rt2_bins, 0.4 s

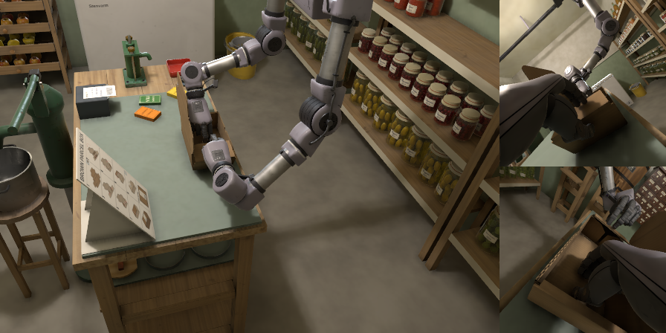R 333 -48 829, -3 -1 -100, -1 100 -1, 26, tips 15 28 124, 22 68 125, 5 68 124, -11 41 64, -27 38 58. L 333 129 880, -2 -70 -71, 1 71 -70, 44, tips 15 -21 124, 23 -77 125, 5 -81 125, -11 -40 63, -27 -38 56. Base. Camera 589 1114 1726, -26 -71 -66, -95 30 6

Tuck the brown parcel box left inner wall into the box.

0 128 128 128 128 128 128 173 128 128 128 128 128 128 128 128 128 128 128 128 128 128 128 127 106 134 161 127 128 119 128 137 128 128 122 128 128 126 129 128 129 130 128 129 131 128 128 128
